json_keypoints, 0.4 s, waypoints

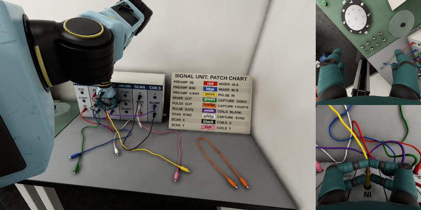R 483 -336 95, 1 -1 -100, 55 83 0, 0, tips 19 -5 108, 19 5 107, -19 9 107, -19 -12 106. L 547 106 361, 0 0 -100, 29 -96 0, 112, tips 19 66 131, 19 -66 131, -19 -66 131, -19 66 131. Base. Camera -256 -198 520, 76 -44 -48, -49 -87 3
{"right": {"points": [481.2, -335.0, 215.0, 477.4, -344.8, 95.0, 488.5, -328.2, 95.0], "thumb": [18.5, -4.8, 107.7], "index": [18.6, 5.2, 107.4], "middle": [-18.6, 9.4, 107.4], "ring": [-18.6, -11.8, 105.8]}, "left": {"points": [547.5, 106.6, 481.4, 566.4, 43.5, 361.3, 527.8, 169.4, 361.4], "thumb": [18.6, 66.1, 131.0], "index": [18.6, -66.1, 131.0], "middle": [-18.6, -66.1, 131.0], "ring": [-18.6, 66.1, 131.0]}, "base": [0.0, 0.0, 0.000]}

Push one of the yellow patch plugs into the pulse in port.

{"right": {"points": [484.5, -336.8, 215.0, 480.9, -346.8, 95.0, 491.9, -330.1, 95.0], "thumb": [18.5, 4.8, 98.9], "index": [18.6, -8.8, 93.7], "middle": [-18.6, -5.6, 94.3], "ring": [-18.6, 1.5, 96.0]}, "left": {"points": [548.1, 106.8, 481.0, 566.4, 43.7, 361.0, 529.0, 169.9, 361.0]}, "base": [0.2, -0.1, 0.000]}
